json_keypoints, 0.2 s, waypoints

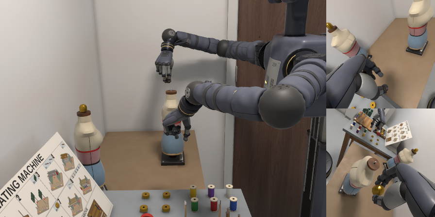R 504 -333 373, 0 0 -100, 24 97 0, 21, tips 15 24 124, 24 60 125, 6 60 125, -10 43 56, -22 42 51. L 460 120 263, -15 -21 -97, -82 57 0, 10, tips 14 -29 124, 15 -65 126, 6 -44 74, -10 -40 66, -21 -39 60. Base. Camera 487 1152 680, 3 -96 -29, -100 -2 -3
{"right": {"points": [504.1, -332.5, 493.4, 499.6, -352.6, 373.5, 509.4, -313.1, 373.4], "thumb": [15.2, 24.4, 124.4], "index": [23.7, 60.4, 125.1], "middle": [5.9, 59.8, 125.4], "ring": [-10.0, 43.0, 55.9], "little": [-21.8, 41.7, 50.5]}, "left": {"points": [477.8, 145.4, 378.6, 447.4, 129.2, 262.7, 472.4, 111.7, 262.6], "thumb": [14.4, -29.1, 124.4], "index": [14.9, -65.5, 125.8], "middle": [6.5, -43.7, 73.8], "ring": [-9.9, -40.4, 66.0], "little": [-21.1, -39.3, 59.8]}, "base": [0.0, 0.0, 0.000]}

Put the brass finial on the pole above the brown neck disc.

{"right": {"points": [499.1, -286.3, 504.1, 496.3, -299.4, 384.2, 501.8, -274.1, 384.1], "thumb": [16.1, 36.2, 122.0], "index": [22.9, 55.6, 124.2], "middle": [6.1, 54.6, 123.2], "ring": [-9.9, 42.6, 55.9], "little": [-21.4, 41.7, 50.5]}, "left": {"points": [478.0, 145.9, 378.3, 447.6, 129.7, 262.4, 472.4, 112.2, 262.3], "thumb": [14.5, -29.4, 124.4], "index": [14.7, -65.2, 125.7], "middle": [6.3, -44.0, 73.7], "ring": [-9.9, -40.5, 65.8], "little": [-21.7, -39.1, 59.1]}, "base": [0.1, 0.0, 0.000]}
